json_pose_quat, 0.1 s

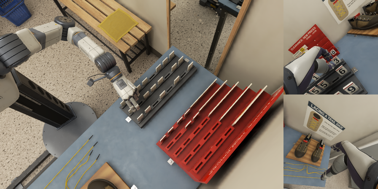R 497 6 506, 0 0 -100, 100 0 0, 96, tips 15 -12 123, 21 106 124, 4 106 125, -13 107 122, -28 104 102. L 374 475 104, 43 2 -90, -90 -4 -43, 18, tips 16 -43 123, 21 -78 127, 4 -76 125, -9 -33 67, -20 -33 62. Base. Camera 713 439 990, -37 10 -92, 55 82 -13
{"right": {"position": [0.497, 0.006, 0.506], "rotation": [0.001, -0.707, -0.707, 0.000], "gripper": 0.096, "thumb": [0.015, -0.012, 0.123], "index": [0.021, 0.106, 0.124], "middle": [0.004, 0.106, 0.125], "ring": [-0.013, 0.107, 0.122], "little": [-0.028, 0.104, 0.102]}, "left": {"position": [0.374, 0.475, 0.104], "rotation": [0.161, -0.704, 0.675, -0.149], "gripper": 0.018, "thumb": [0.016, -0.043, 0.123], "index": [0.021, -0.078, 0.127], "middle": [0.004, -0.076, 0.125], "ring": [-0.009, -0.033, 0.067], "little": [-0.020, -0.033, 0.062]}, "base": [0.000, 0.000, 0.000]}

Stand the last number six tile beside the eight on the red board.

{"right": {"position": [0.498, 0.006, 0.506]}, "left": {"position": [0.358, 0.462, 0.081], "rotation": [0.158, -0.704, 0.676, -0.150], "thumb": [0.016, -0.044, 0.123], "ring": [-0.010, -0.033, 0.067], "little": [-0.019, -0.034, 0.063]}}
